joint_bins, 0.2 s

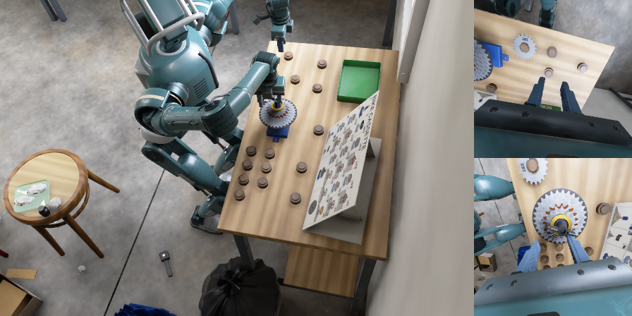R joints 123 18 -108 110 -61 75 -16, 358 -22 167, -1 0 -100, 99 14 -1, 54. L joints 116 64 -96 126 -71 97 -115, 342 243 187, 1 0 -100, -3 100 0, 32. Torso joints 330. Base. Camera 691 -1012 1462, -25 48 -84, 95 27 -13

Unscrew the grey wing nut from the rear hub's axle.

127 123 129 122 128 129 128 125 128 128 128 128 128 128 128 73 128 128 128 128
